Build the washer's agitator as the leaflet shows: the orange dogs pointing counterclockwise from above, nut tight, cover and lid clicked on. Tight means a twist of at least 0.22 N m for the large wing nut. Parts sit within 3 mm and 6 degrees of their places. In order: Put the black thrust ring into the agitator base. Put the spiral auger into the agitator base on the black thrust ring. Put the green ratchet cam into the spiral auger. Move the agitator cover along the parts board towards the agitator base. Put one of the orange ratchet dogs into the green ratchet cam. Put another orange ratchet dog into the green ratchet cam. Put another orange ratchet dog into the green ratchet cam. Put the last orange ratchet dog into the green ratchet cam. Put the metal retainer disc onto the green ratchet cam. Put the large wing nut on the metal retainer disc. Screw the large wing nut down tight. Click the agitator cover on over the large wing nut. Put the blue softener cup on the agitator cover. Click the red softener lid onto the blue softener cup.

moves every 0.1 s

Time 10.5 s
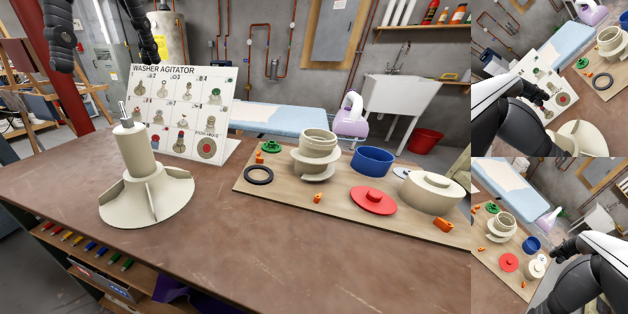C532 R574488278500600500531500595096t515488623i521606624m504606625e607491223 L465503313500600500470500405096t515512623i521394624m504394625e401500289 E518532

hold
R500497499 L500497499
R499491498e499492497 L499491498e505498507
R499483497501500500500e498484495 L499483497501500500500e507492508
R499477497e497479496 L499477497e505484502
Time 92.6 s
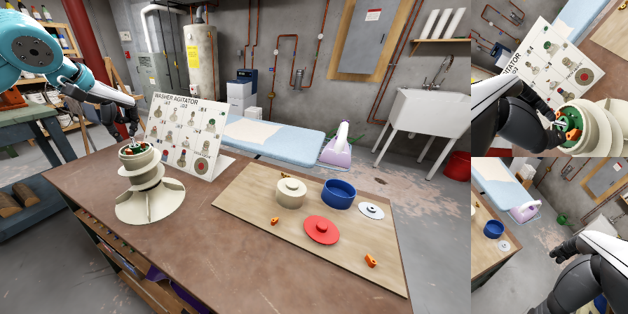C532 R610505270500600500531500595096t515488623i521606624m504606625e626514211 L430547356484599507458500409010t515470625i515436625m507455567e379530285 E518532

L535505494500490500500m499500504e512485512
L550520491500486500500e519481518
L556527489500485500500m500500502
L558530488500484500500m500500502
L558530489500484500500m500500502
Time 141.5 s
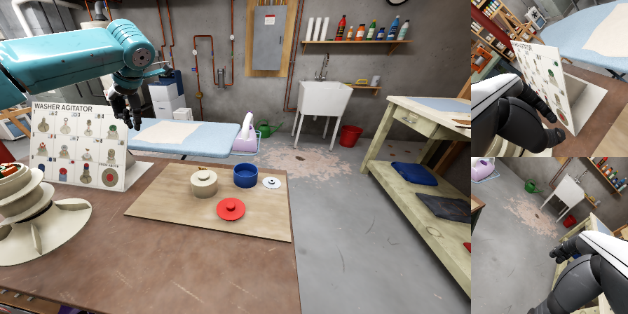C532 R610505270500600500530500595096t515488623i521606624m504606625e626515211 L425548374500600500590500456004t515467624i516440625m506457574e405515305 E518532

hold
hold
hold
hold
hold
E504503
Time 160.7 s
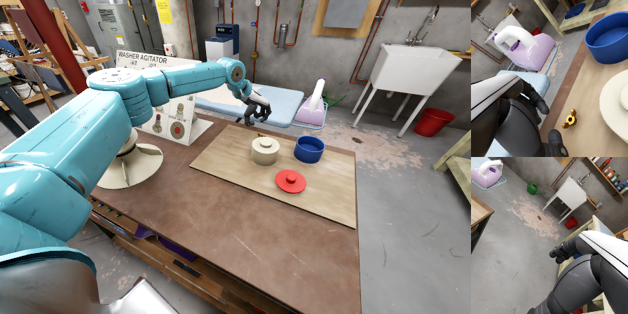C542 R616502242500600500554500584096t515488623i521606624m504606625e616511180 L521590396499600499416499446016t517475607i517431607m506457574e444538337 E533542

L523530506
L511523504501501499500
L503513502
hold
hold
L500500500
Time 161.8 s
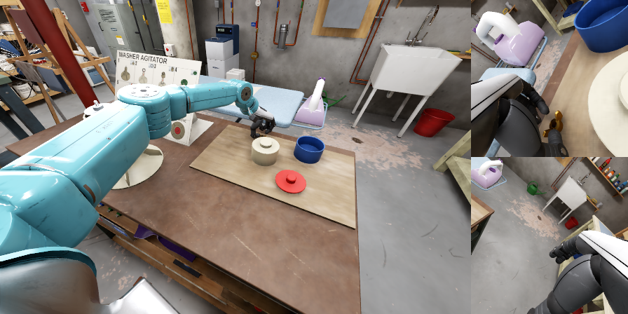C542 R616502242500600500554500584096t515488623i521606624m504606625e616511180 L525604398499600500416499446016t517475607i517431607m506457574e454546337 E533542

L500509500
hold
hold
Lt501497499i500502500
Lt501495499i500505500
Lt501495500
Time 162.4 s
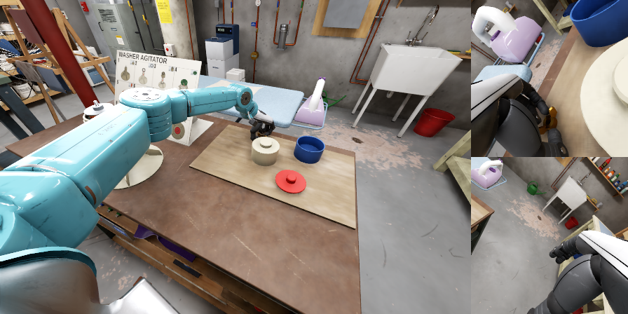C542 R616502242500600500554500584096t515488623i521606624m504606625e616511180 L526606398500600500416500446013t517473606i517433607m506457574e454547337 E533542

Li500505500
Li500505500
Lt500499500i501505500
Lt500498500i501505500
Lt500497500i501505500
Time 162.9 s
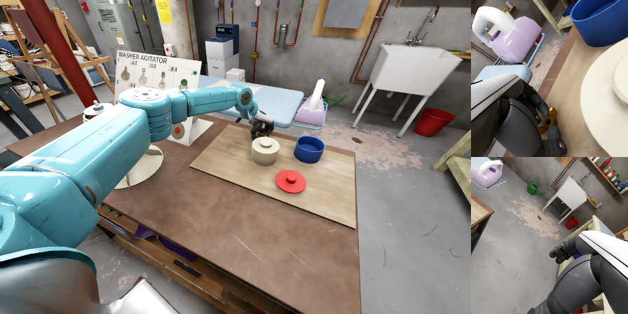C542 R616502242500600500554500584096t515488623i521606624m504606625e616511180 L525606398500600500416500446006t518469607i518440608m506457574e454547337 E533542

Lt500500499i500501499
Lt500498498i500502498m500500498
Li500503498m500500497
Lt501496499
L500499500i501504499m500500497
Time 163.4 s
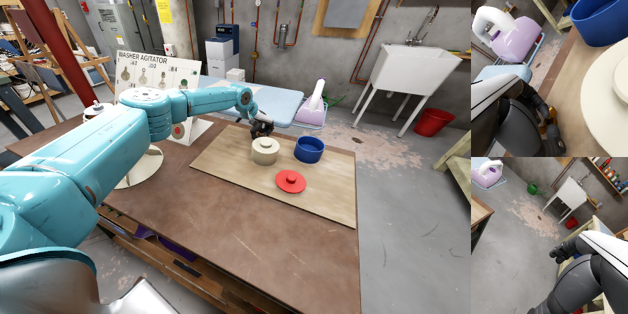C542 R616502242500600500554500584096t515488623i521606624m504606625e616511180 L525606398500600500416500446005t518468606i518440608m506457572e454547337 E533542

L500491500m500500497
L500482500m500500497
L500475500m500500497
L500473500
L501473500m500500497
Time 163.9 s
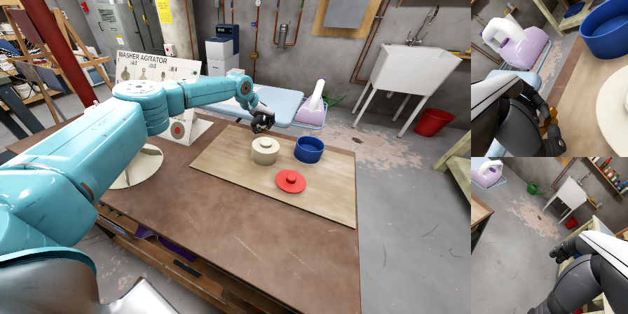C542 R616502242500600500554500584096t515488623i521606624m504606625e616511180 L525598398500600500416500446004t518468607i519440608m506457568e452542337 E533542

L500473500
L500473500
L500473500m500499498e501484499
L500474500
L500474500
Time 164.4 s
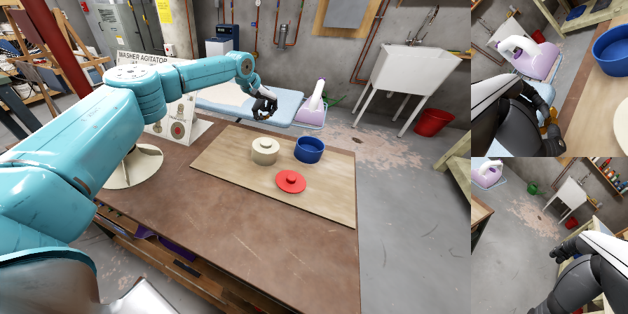C542 R616502242500600500554500584096t515488623i521606624m504606625e617511180 L525583398500600500416500446005t518468607i519440608m506456565e452535337 E533542

L500474500
L501473500
L500473500
L500473500
L500473500
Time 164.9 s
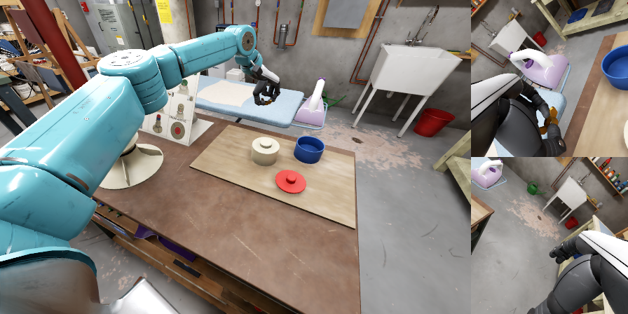C542 R616502242500600500554500584096t515488623i521606624m504606625e617511180 L525569398500600500416500446005t518468607i519440608m506456564e454530336 E533542

L500473500
L500473500
L500473500
L500474500
L500474500
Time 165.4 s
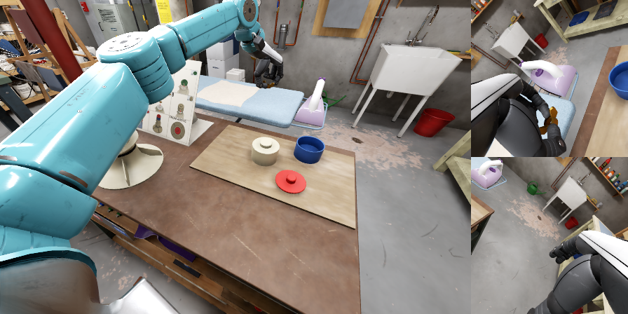C542 R616502242500600500554500584096t515488623i521606624m504606625e617511180 L525554398500600500416500446005t518468607i519440608m506456564e459523334 E533542

L501473500
L500473500
L500476500
L500480500
L500489500
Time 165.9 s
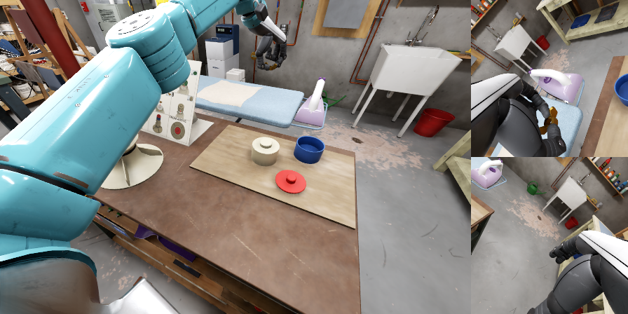C542 R616502242500600500554500584096t515488623i521606624m504606625e617511180 L526542398500600500416500446005t518468607i519440608m506456564e469517330 E533542

L500496500
hold
hold
B500500501
B500500509
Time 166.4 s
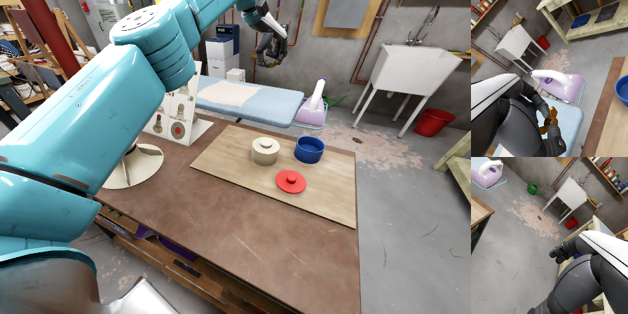C542 R616502242500600500554500584096t515488623i521606624m504606625e616511180 L526540398500600500416500446005t518468607i519440608m506456564e470516330 E533542

B500500524
B500500541
B500500554
B500500562
B500500564
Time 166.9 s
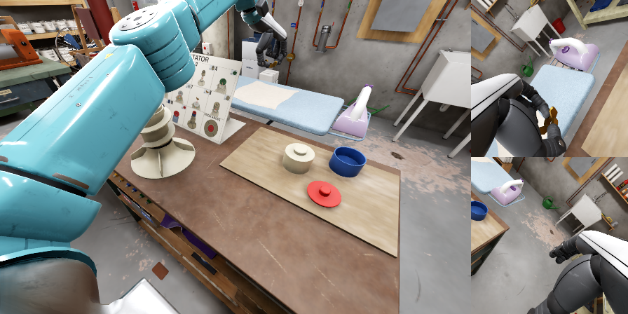C542 R616502242500600500554500584096t515488623i521606624m504606625e616511177 L525540398500600500416500446005t518468607i519440608m506456564e473516330 E533542

B500500561
B500500554
B499500542
B499500526
B500500510
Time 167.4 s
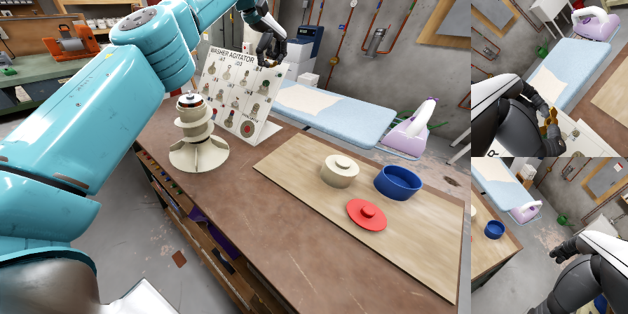C542 R616502242500600500554500584096t515488623i521606624m504606625e617511180 L526540398500600500416500446005t518468607i519440608m506456564e470516330 E533542

hold
hold
hold
hold
hold
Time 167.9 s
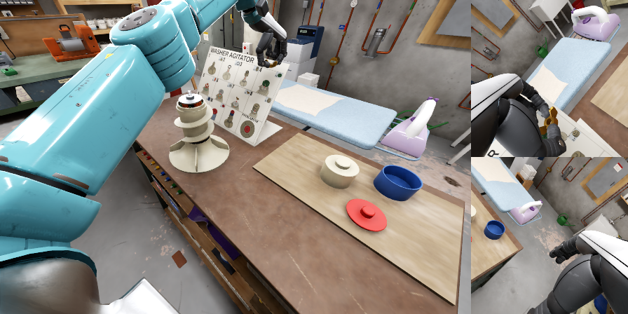C542 R616502242500600500554500584096t515488623i521606624m504606625e617511180 L526540398500600500416500446005t518468607i519440608m506456564e470516330 E533542

L499499500500499500500
L493494498500492500500
L485490495500484500500
L477493492500477500500t499498499i500505497
L473497490500471500500
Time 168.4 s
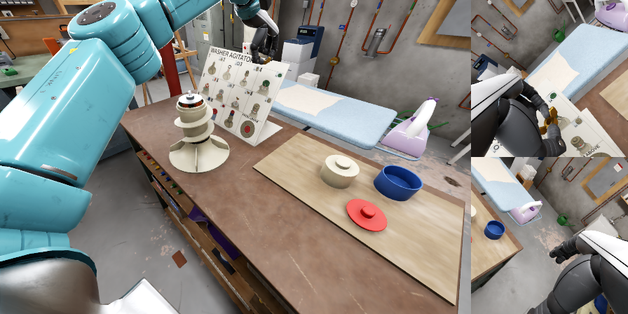C542 R616502242500600500554500584096t515488623i521606624m504606625e617511180 L518538396499600500433500425005t518468607i518441608m506456564e455515332 E533542

L469500489500466499500
L466501488499462499500e466489495
L464502487499460500500e474489493
L464502487500460500500e482490494
L463503488500460500500e487492495
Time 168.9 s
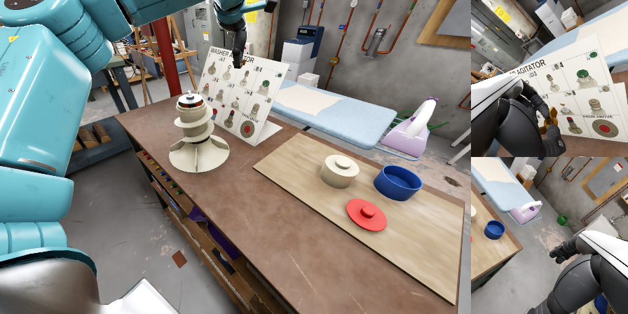C542 R616502242500600500554500584096t515488623i521606624m504606625e617511180 L500539389500600501497501400005t518468607i518441608m506456564e438510330 E533542

L463502488499459500500e492493495
L463502487499459500500e496494496
L464502487499459501500e499495497
L464502487499460501500e500492496
L464502487499460500500e500487493
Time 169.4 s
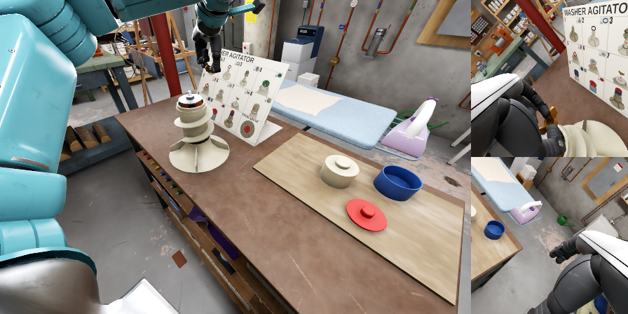C542 R616502242500600500554500584096t515488623i521606624m504606625e617511180 L480540382500600500566500425005t518468607i518441608m506456564e434507328 E533542

L464507487499460500500e500489494
L465512488499461501500e499493496
L473517491499469501500e498498498
L484521494500481500500e498502501
L494518497499492500500e498505502
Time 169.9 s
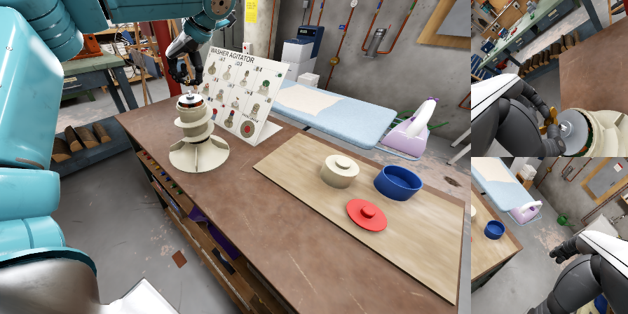C542 R616502242500600500554500584096t515488623i521606624m504606625e617511180 L466547378500600501594500467005t518468607i518441608m506456564e432504326 E533542

L498508499499497500500
hold
hold
L501500500
L501503501
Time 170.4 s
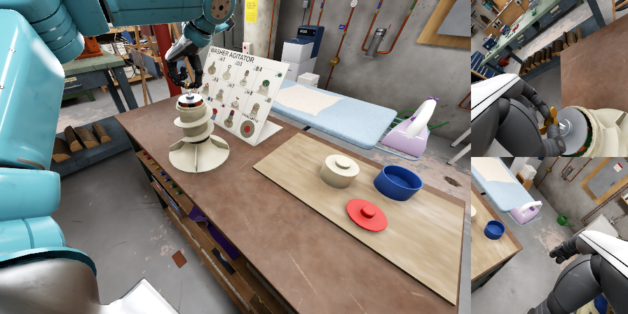C542 R616502242500600500554500584096t515488623i521606624m504606625e616511180 L466549377500600500595500470005t518468607i518441608m506456564e432505326 E533542

L501506502500500501500
L501507502
L501507501
L500506500
L500505500500504500500
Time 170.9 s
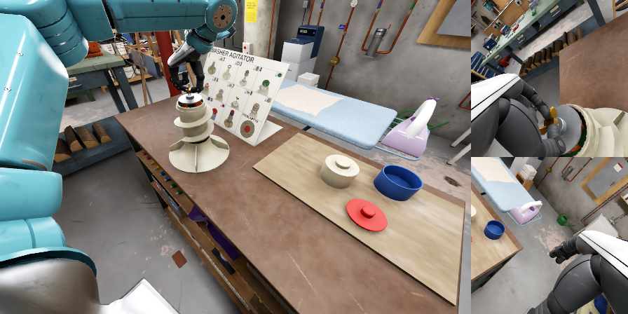C542 R616502242500600500554500584096t515488623i521606624m504606625e616511180 L466552378499600500595501469005t518468607i518441608m506456564e432506327 E533542

L500504500500524500500
L499501501500545499500
L500500501500556499500
L500500501500558500500
L501500501500558500500e453535489
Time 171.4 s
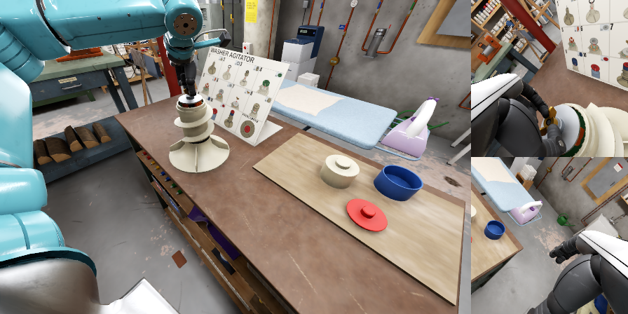C542 R616502242500600500554500584096t515488623i521606624m504606625e617511180 L466553378500600500538500408005t518468607i518440608m506456564e413512322 E533542

L500500501500558500500
L500500501500557500500
L500500500500557500500
L500500500500557499500
L501501500500556500500
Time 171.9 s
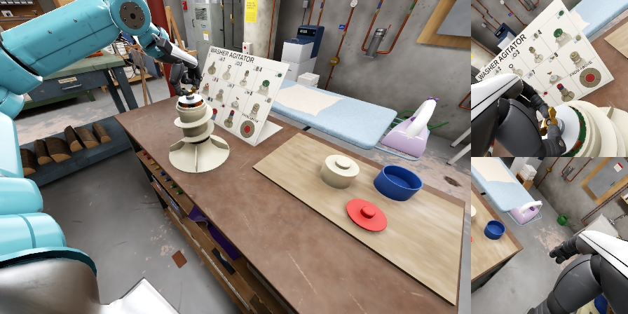C542 R616502242500600500554500584096t515488623i521606624m504606625e617511180 L466553379500600500439500421005t518468607i518440608m506456564e398528317 E533542

L501501500500555500500e506499505
L501501500499555500500
L500500500499556500500
L501500500500558500500e539488524
L501500500500558500500
